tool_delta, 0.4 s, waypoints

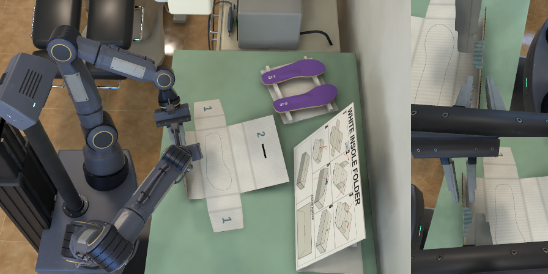R -137 1508 926, 7 79 60, 97 -19 13, 0. L -168 1538 980, 15 80 -57, -99 9 -14, 20. Base. Camera 1602, -4 84 54, 100 5 0

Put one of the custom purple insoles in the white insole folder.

R491506462500500500501 L504501455500500500500 B500500500
